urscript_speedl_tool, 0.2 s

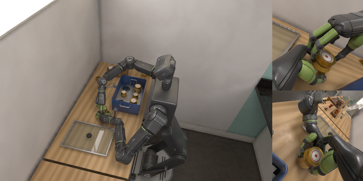R -155 1255 1126, 1 100 0, 2 0 -100, 67, tips 15 6 124, 24 87 126, 6 88 125, -10 40 66, -21 39 60. L -154 1305 1125, -15 44 89, 99 0 17, 61, tips 15 -9 124, 23 -84 125, 6 -85 125, -10 -43 56, -22 -42 51. Base. Camera 1348, 6 68 73, 100 -9 0

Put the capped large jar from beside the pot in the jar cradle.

speedl(in_tool([-0.001, -0.004, -0.003, 0.01, 0.01, -1.85]), a=5) # right
rq_move(78) # right
set_thumb([0.000, 0.000, 0.000]) # right
set_index([0.000, 0.000, 0.000]) # right
set_middle([0.000, 0.000, 0.000]) # right
set_ring([0.000, 0.000, 0.000]) # right
set_little([0.000, 0.000, 0.000]) # right
speedl(in_tool([0.000, 0.000, 0.000, 0.00, 0.00, 0.00]), a=5) # left
rq_move(132) # left
set_thumb([0.000, 0.000, 0.000]) # left
set_index([0.000, 0.000, 0.000]) # left
set_middle([0.000, 0.000, 0.000]) # left
set_ring([0.000, 0.000, 0.000]) # left
set_little([0.000, 0.000, 0.000]) # left
set_base([0.000, 0.000, 0.00])
